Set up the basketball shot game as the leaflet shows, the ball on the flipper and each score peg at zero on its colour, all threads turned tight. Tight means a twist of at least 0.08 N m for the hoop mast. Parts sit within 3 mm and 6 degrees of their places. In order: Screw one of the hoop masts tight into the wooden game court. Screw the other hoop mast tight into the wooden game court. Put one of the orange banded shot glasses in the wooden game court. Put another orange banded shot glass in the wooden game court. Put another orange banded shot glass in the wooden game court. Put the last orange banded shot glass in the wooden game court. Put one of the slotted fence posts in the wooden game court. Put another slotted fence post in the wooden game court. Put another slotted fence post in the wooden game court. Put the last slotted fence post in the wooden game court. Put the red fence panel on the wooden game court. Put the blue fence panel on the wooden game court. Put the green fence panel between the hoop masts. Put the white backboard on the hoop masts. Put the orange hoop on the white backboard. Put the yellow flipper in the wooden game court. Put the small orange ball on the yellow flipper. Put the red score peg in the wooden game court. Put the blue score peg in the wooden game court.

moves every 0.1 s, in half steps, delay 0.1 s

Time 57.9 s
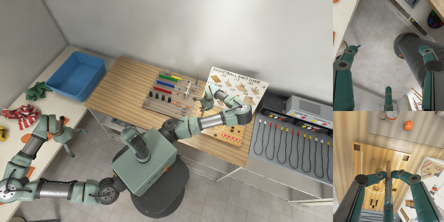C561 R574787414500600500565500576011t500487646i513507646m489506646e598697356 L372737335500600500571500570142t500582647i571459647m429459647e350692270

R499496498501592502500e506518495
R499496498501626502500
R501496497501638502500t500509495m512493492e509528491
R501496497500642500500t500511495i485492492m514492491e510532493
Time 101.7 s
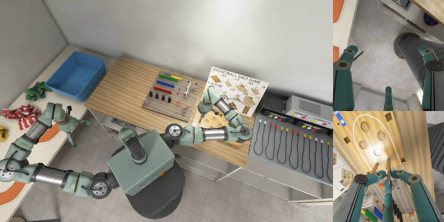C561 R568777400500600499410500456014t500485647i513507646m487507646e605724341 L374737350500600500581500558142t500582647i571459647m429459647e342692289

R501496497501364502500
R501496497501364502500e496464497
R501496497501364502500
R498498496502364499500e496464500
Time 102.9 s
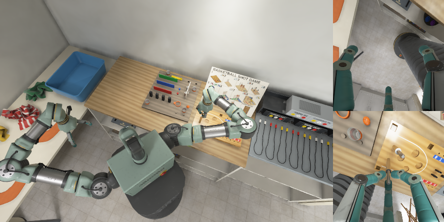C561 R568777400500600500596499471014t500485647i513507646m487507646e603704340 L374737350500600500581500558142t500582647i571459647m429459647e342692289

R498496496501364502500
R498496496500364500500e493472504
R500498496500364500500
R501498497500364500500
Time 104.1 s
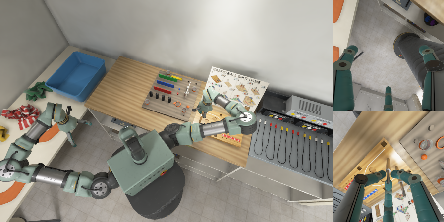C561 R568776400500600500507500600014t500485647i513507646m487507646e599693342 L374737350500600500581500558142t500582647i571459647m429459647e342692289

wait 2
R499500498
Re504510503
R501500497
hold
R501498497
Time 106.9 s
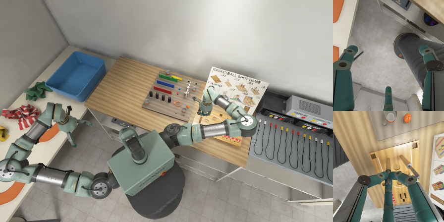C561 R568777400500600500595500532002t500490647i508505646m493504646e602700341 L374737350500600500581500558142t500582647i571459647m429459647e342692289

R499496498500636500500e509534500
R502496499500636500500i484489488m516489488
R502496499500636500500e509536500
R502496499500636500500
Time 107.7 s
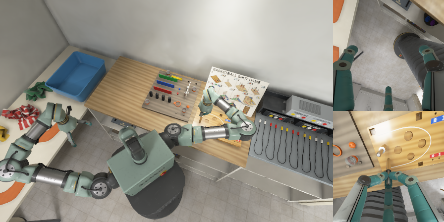C561 R568777400500600500520500402002t500491646i508505646m492505646e604713340 L374737350500600500581500558142t500582647i571459647m429459647e342692289

R502496499500638500500e504542507
R501496497500638500500
R501494497500636500500
R501494497500636500500e502538508
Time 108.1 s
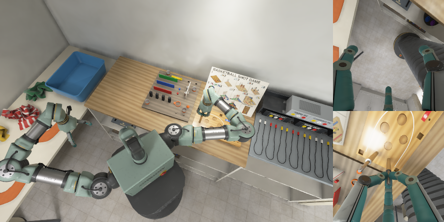C561 R568777400500600500452500412002t500491646i508505646m492505646e605718340 L374737350500600500581500558142t500582647i571459647m429459647e342692289

R501494497500636500500
R501494497500636500500e504544512
R501494497500636500500
R501494497500636500500e499542512
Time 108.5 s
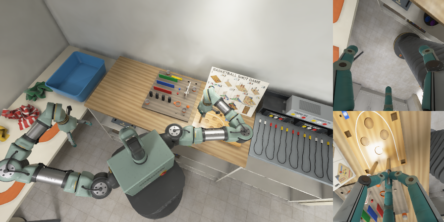C561 R568777400500600500404500472002t500491646i508505646m492505646e605725340 L374737350500600500581500558142t500582647i571459647m429459647e342692289

R501494497500636500500
R501494497500636500500e496544518
R501494497500636500500
R500494496500636500500
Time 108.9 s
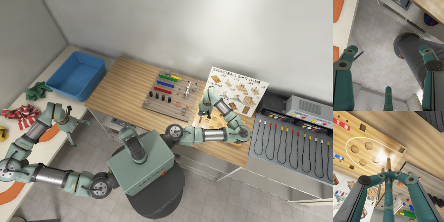C561 R568777400500600500418500558002t500491646i509504646m493505646e605734342 L374737350500600500581500558142t500582647i571459647m429459647e342692289

R500494496500636500500
R498494496500612500500e495534516
R499494498500570500500
R498494496500530500500
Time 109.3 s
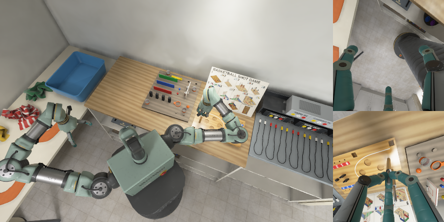C561 R568777400500600500469500595002t500491646i509504646m493505646e604739343 L374737350500600500581500558142t500582647i571459647m429459647e342692289

hold
hold
Ri482490488m515488489
hold
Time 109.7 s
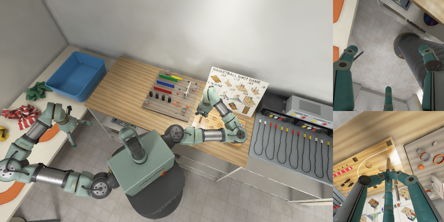C561 R568777400500600500476500597002t500491646i509504646m493505646e604741344 L374737350500600500581500558142t500582647i571459647m429459647e342692289

hold
R498492496
R498490496
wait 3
Rt500507497i490495495m508494495
R500492496500492500500t500501500i499500500m501500500
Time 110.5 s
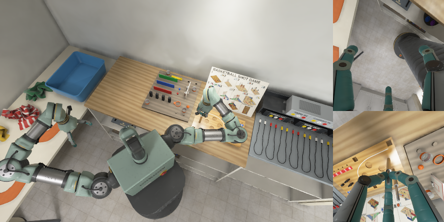C561 R568777400500600500475500597003t500491647i509505646m492505646e604740344 L374737350500600500581500558142t500582647i571459647m429459647e342692289

R500492496500456500500t500499500i501501500m499501500
R500494496500414500500t500498499i502501499m498501499
R499494498500380500500t500496499i503501499m497501499e504462495
R499496498500368500500i504501499m497501499
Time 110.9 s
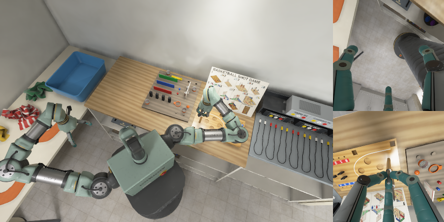C561 R568777400500600500448500586007t500489647i510506647m490506647e605738344 L374737350500600500581500558142t500582647i571459647m429459647e342692289

R499498498500364500500t500497500i502501500m497502500
R501498497500364500500i501501500m498501500e504460491
R500498496500364500500t500499500
R500498496501364502500
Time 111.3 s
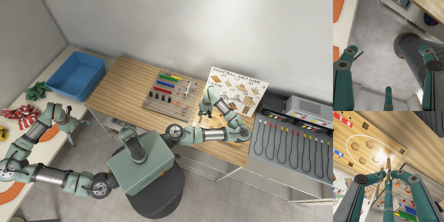C561 R568776400500600500403500523013t500485647i513507646m487507646e605730342 L374737350500600500581500558142t500582647i571459647m429459647e342692289

R500496496500364500500
R501496497500364500500e500460496
R499496498500364500500
R499498498501364502500
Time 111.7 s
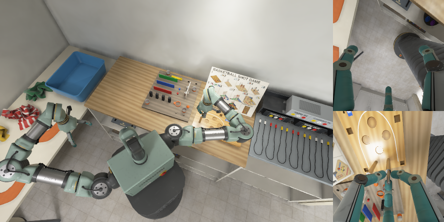C561 R568776400500600500421500439014t500485646i513507646m487507646e605722340 L374737350500600500581500558142t500582647i571459647m429459647e342692289

R499498498500364500500e497458499
R501498497500364500500
R500496496500364500500e497466499
R500498496500366500500
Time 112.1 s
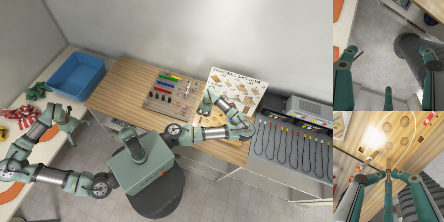C561 R568777400500600499479500402014t500485646i513507646m487507646e605716340 L374737350500600500581500558142t500582647i571459647m429459647e342692289

R500496496501366502500
R499498498501364502500e496466500
R499496498501364502500
R499498498500364500500
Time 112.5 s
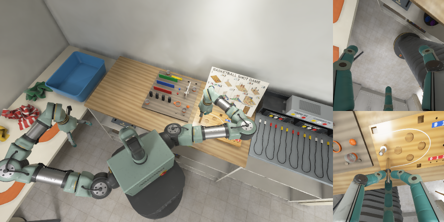C561 R568776400500600499555500416014t500485646i513507646m487507646e604710340 L374737350500600500581500558142t500582647i571459647m429459647e342692289

R501498497502364499500e493470504
R500498496502364499500
R500496496501364502500
R500496496500364500500e491470505
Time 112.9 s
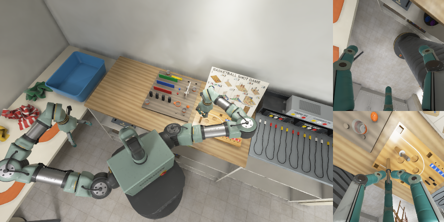C561 R568777400500600500600500490014t500485646i513507646m487507646e602703340 L374737350500600500581500558142t500582647i571459647m429459647e342692289

R501496497500364500500
R499498498500364500500e494478505
R501498497500364500500
R499498498500364500500
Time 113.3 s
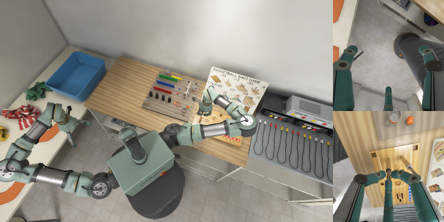C561 R568776400500600500583500556014t500485646i513507646m487507646e601699341 L374737350500600500581500558142t500582647i571459647m429459647e342692289

R501498497500364500500e492476506
R499496498500370500500
R500496496500408500500
R501496497500450500500
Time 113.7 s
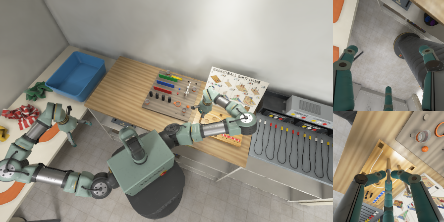C561 R568776400500600500520500598014t500485646i513507646m487507646e600695341 L374737350500600500581500558142t500582647i571459647m429459647e342692289

hold
hold
R499498498
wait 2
R501500497
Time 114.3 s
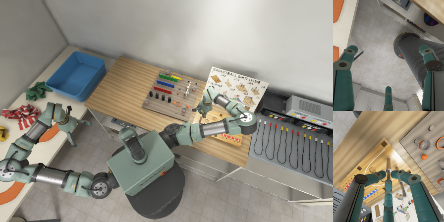C561 R568776400500600500506500600014t500485646i513507646m487507646e599694342 L374737350500600500581500558142t500582647i571459647m429459647e342692289

R501502497
hold
hold
hold
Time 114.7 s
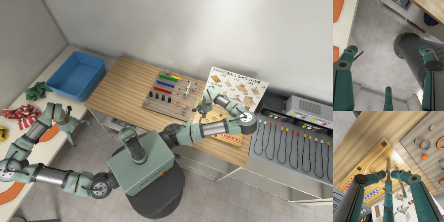C561 R568777400500600500507500600014t500485646i513507646m487507646e599694342 L374737350500600500581500558142t500582647i571459647m429459647e342692289

Rt500504500i497499500m503499500
Rt500505500i496498500m503498500
Rt500505500
Rt500505500i496498500m503498500
Rt500500499i498499500m503498500
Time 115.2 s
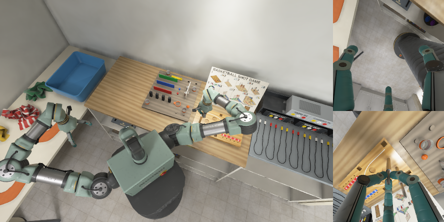C561 R568777400500600500507500600006t500489647i510506647m490506646e599694342 L374737350500600500581500558142t500582647i571459647m429459647e342692289

Rt500499500i501500500m504498501
Rt500504498i496498498m502499498
Rt500510496i490494494m508495494
Rt500512495i486492492m511493492
hold
R499496498500508500500m511494493
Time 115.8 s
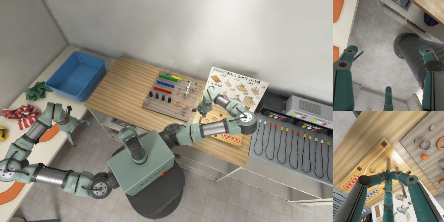C561 R568777400500600500507500600003t500491646i509505646m492505646e599694342 L374737350500600500581500558142t500582647i571459647m429459647e342692289

R499496498500544500500e505514502
R499496498500588500500
R499496498502620499500
R501496497502632499500e509526495
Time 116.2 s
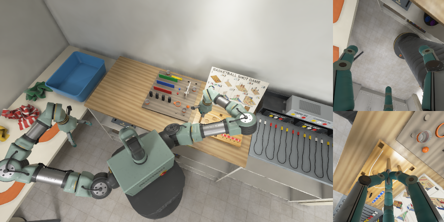C561 R568777400500600500536500593003t500491647i509505646m492505646e600695342 L374737350500600500581500558142t500582647i571459647m429459647e342692289

R499496498502636499500t500512494i486493492m512492493
R499496498500636500500t500513493i484492490m513491492
R499496498500636500500t500514492i482491488m515490490e509528500
R501496497500636500500
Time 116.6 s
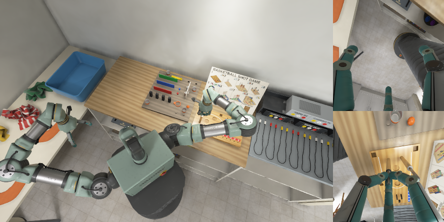C561 R568777400500600500591500541003t500491647i509505646m492505646e601699341 L374737350500600500581500558142t500582647i571459647m429459647e342692289

R501496497502636499500i482491488e508532498
R501496497502636499500
R501496497502636499500e508534498
R501496497500638500500
